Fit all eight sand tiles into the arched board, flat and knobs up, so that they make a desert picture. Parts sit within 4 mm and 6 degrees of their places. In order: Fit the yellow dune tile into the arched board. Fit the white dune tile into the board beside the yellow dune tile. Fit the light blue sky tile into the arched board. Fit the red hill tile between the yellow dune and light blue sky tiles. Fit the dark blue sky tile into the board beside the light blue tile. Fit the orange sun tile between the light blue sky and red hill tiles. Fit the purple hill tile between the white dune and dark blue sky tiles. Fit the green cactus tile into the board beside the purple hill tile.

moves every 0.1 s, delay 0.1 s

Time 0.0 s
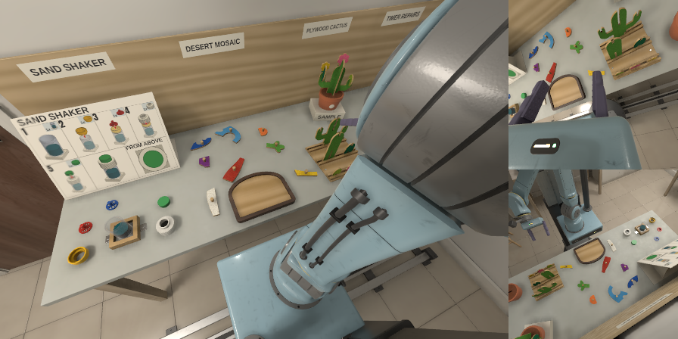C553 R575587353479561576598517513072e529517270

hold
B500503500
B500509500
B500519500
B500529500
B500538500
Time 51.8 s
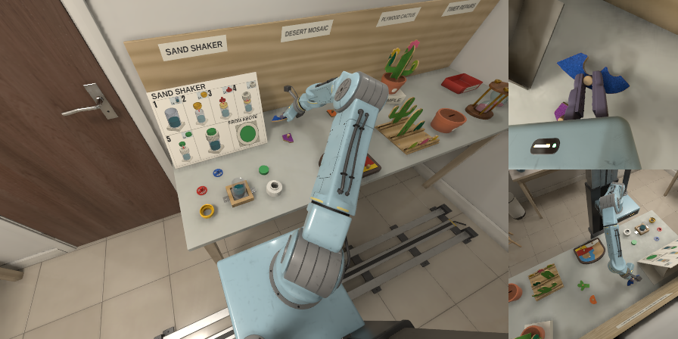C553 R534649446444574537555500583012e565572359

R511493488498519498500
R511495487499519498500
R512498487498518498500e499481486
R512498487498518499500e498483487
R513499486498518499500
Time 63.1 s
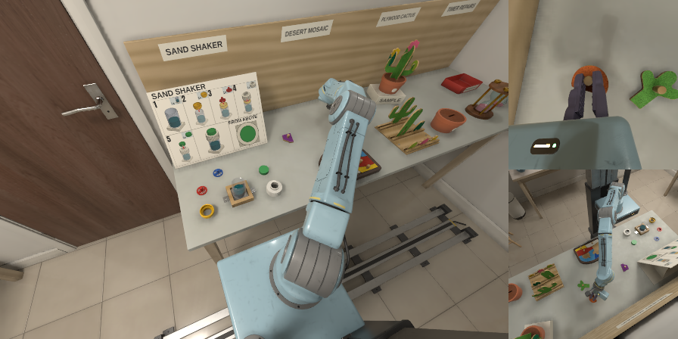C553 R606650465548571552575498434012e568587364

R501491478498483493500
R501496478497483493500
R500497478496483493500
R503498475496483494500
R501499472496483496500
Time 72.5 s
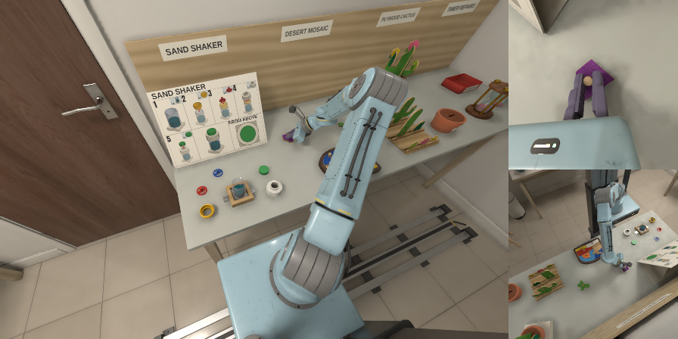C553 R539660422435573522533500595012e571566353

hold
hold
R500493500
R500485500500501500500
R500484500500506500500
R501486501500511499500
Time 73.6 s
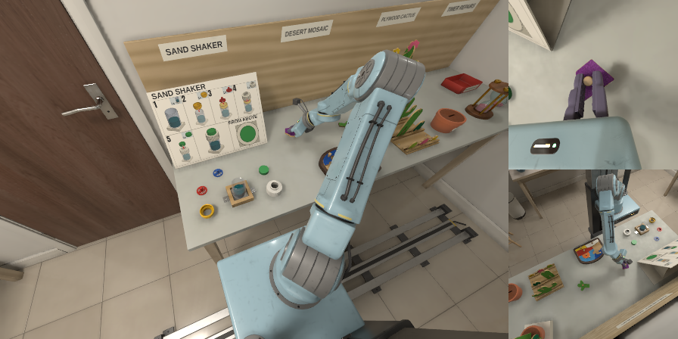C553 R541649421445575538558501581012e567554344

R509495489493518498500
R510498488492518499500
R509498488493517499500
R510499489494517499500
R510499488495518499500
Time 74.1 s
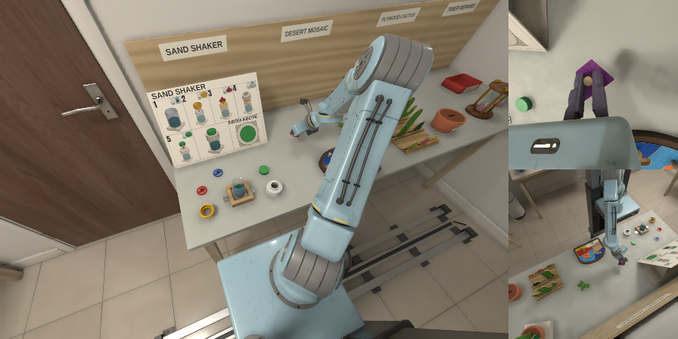C553 R546647415462581544582508556012e560545339

R510499488496519499500
R510499488496519499500
R510500488496518499500
R511499487497518499500
R510499487497519499500
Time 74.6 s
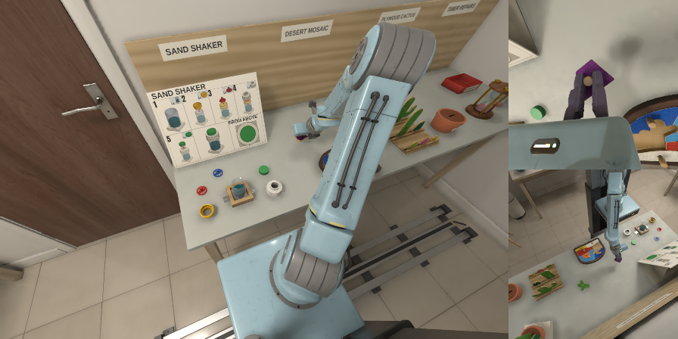C553 R552647408479585548597510524012e555539334

R511500487497519499500
R510500487498519499500
R511500487498519499500
R511500486498519499500
R510500487499518498500
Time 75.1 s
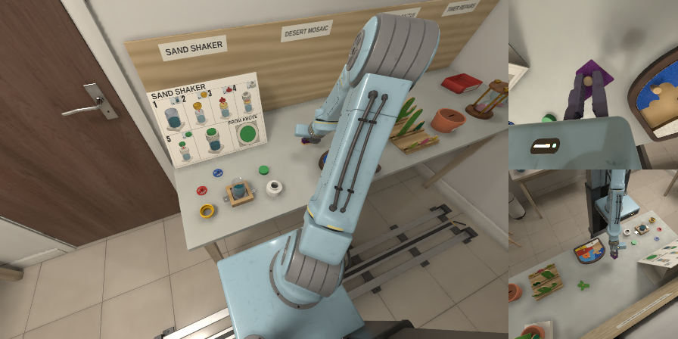C553 R557646401498588548599509487012e550535330

R511500486499519498500
R511500486499519498500
R510501486499519498500
R511500486500519498500
R511500486500518498500
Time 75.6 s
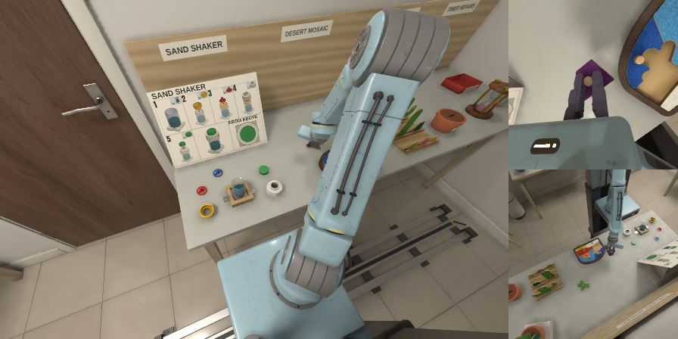C553 R563647393518589543588505453012e551533327

R511500486500518497500
R510500486501519497500
R510500485501519497500
R511500485501518496500
R511500486501518496500
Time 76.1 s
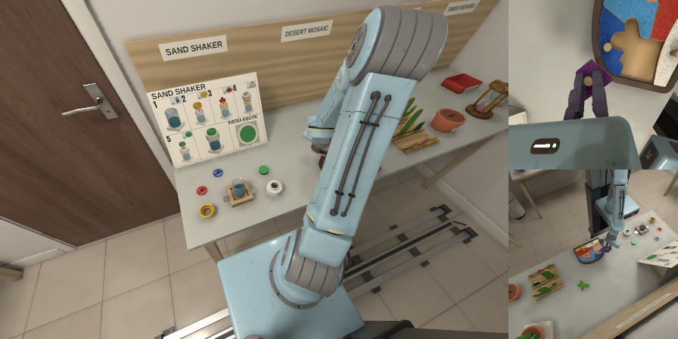C553 R569647385535587534566503425012e548532326

R510500486502518495500
R511499486502518494500
R510499486503517493500
R510500485503517492500
R510501485502517492500
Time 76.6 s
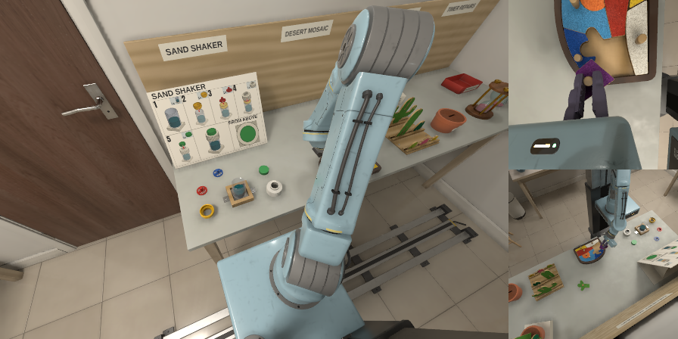C553 R575646377554581523537501407012e545533328

R511501486501517493500
R509504486500518494500
R508508487500518495500e503510514
R505510492500515498500
R503510495500513499500
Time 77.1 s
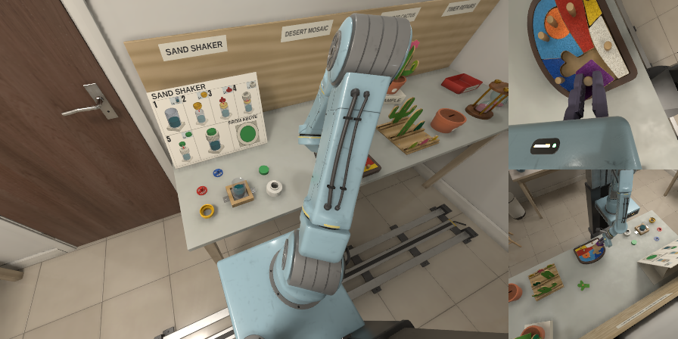C553 R580648369568573504504501400012e544537334

R500510498499509499500
R499510499499505500500
R500507499
R500505500
hold
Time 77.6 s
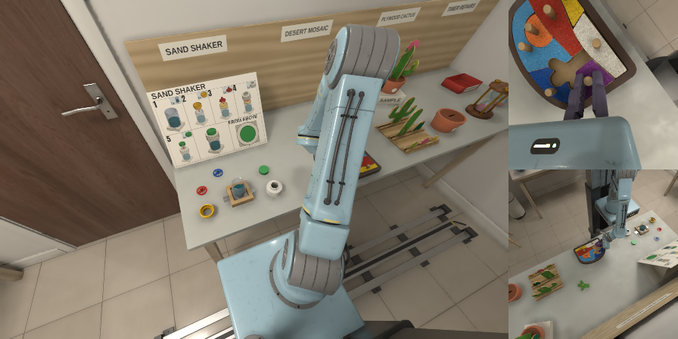C553 R581653368568573493489500401012e546541340

hold
hold
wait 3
R501502500
R501504500
R501504500
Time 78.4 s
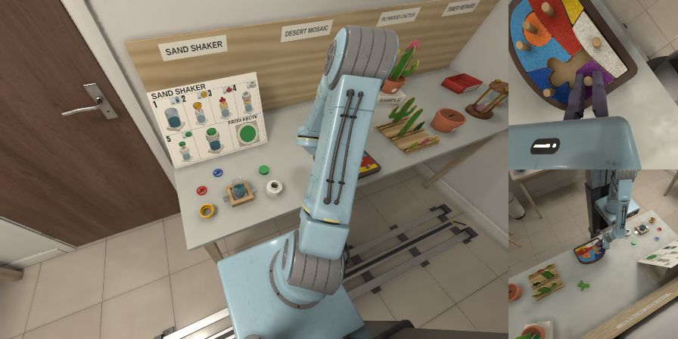C553 R581654368568573493490500401012e546542341

R500504500
R500505500
R500505500
R499503499500501500500
R499501499
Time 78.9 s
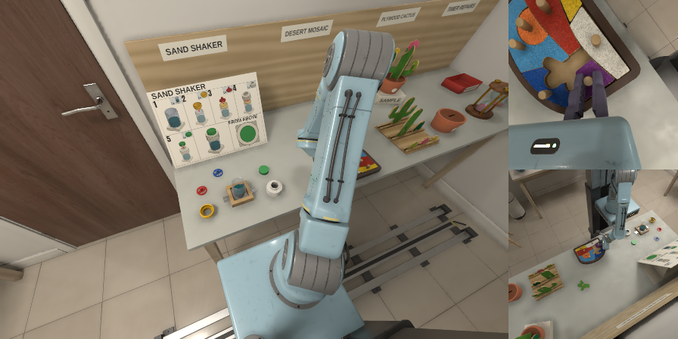C553 R581657368568573493490500401012e546544342

R499501499500501500500
hold
hold
R500501500500500500513
hold
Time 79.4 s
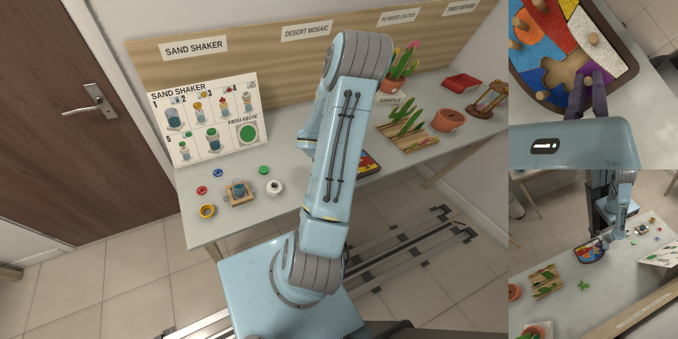C553 R581657368568573492488500401012e546544343

hold
hold
hold
hold
R499493499
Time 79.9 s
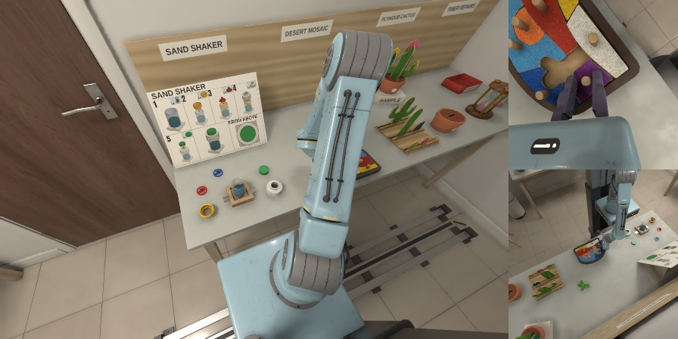C553 R581657368568573492488500401025e546544343

R498486500
R501481507500499501500
R506481517500497501500
R513487530500496500500
R519494541500495500500
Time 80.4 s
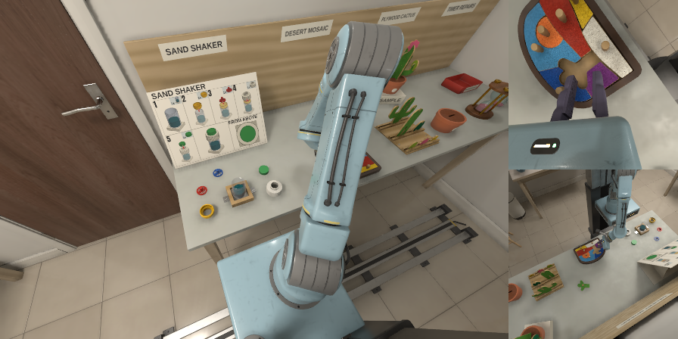C553 R582649373568573494491500400025e545540338

R522499546500494500500
R522499546501494500500
R521499547500494500500
R521500546500495501500e516519515
R522501546501495501500e517521516
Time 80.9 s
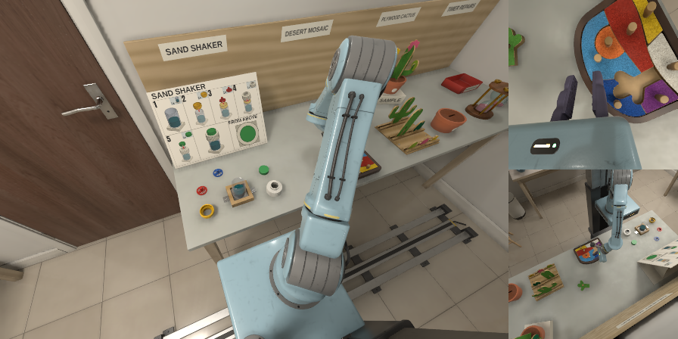C553 R594648398568574501501500400025e551547345

R522501546501494500500e514523517
R521501547500493500500e513526517
R520501547500494500500e513528517
R521502546500494500500
R521503546500494500500
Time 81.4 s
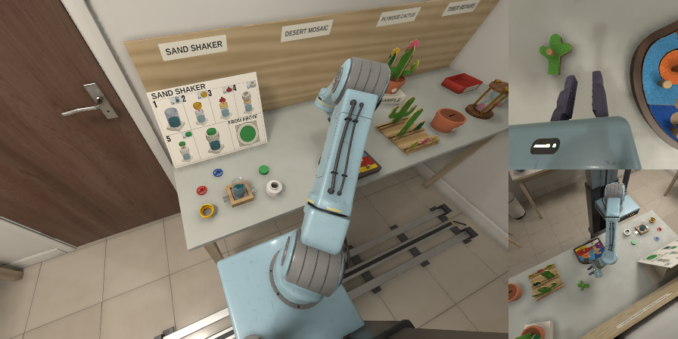C553 R606648423567574508512500401025e559561354

R518506539501495500500
R515508531501496500500
R511509519
R508509510500498500500
R505507504
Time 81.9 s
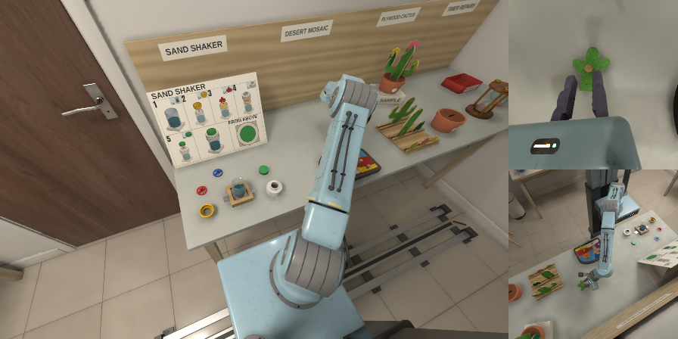C553 R615652439566574512518500402025e564577362

R503505501
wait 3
R500500500
hold
hold
R502503500
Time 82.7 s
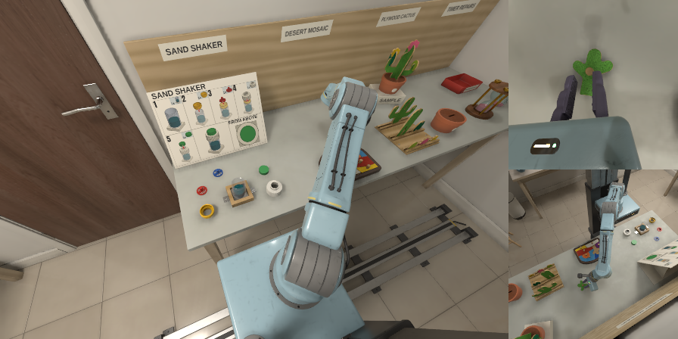C553 R616654440566574513519500402025e565580363

R505506501
R507510501
R507513501
R505511501
R503507501
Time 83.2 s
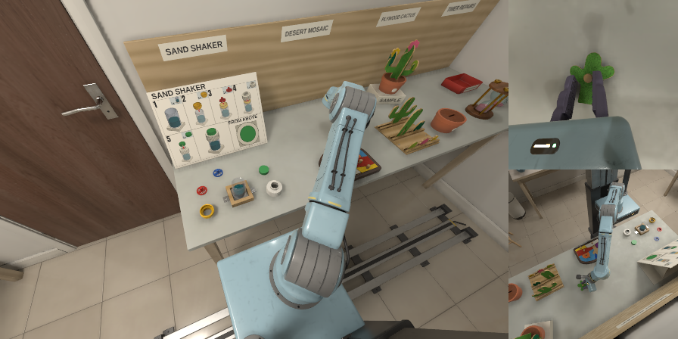C553 R619658440566574513519500402025e567583364

R502504500
hold
R500501500
hold
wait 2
R500500500500500500485
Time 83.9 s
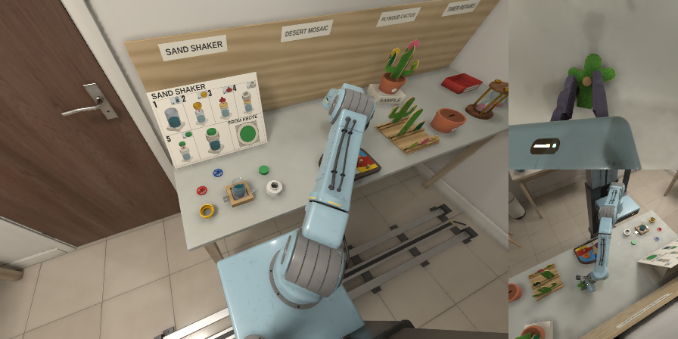C553 R619660441566574513519500402025e567585364

hold
hold
hold
R500496500500500500497
R500489500
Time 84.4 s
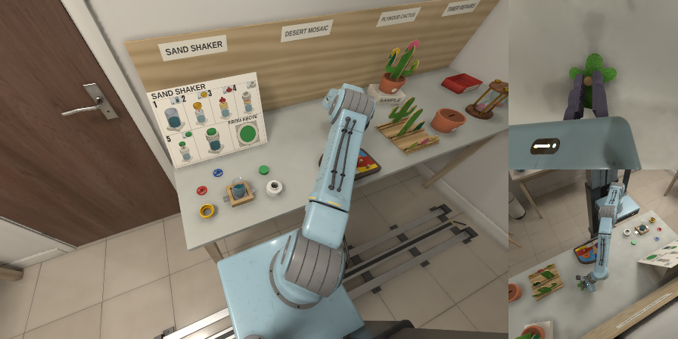C553 R619660441566574513519500402012e567585364

R500484500500498500500
R499482500500493500500
R498483497500488500500
R497483493499484499500
R495486490497482498500e507471481
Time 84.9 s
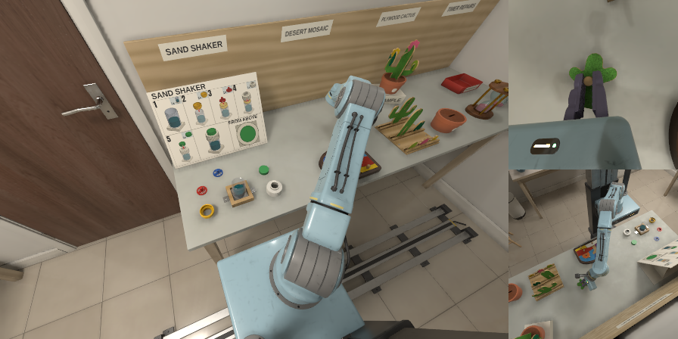C553 R619651440564574521532500405012e568577361

R493490488496482498500
R494493487495483498500
R493496486493483497500
R493498486493484497500
R492498484493483498500
